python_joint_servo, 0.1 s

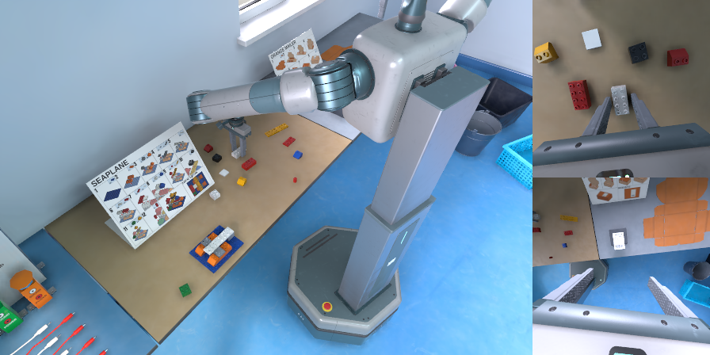R joints -4 124 8 123 121 -75 33, 414 -439 550, 0 0 -100, 0 -100 0, 128. L joints 64 33 -106 81 -110 58 -20, 582 226 17, 0 0 -100, 98 22 -1, 47. Torso joints 887. Base. Camera -468 846 1168, 54 -40 -74, -59 -80 0
right.servo_j([-0.061, 2.161, 0.139, 2.153, 2.108, -1.305, 0.571])
right.gripper.move(0.128)
left.servo_j([1.113, 0.575, -1.855, 1.415, -1.919, 1.005, -0.351])
left.gripper.move(0.047)
torso.move(0.887)
base.move(0.000, 0.000, 0.000)

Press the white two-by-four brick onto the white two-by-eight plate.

left.servo_j([1.111, 0.577, -1.855, 1.418, -1.923, 1.001, -0.349])
left.gripper.move(0.012)
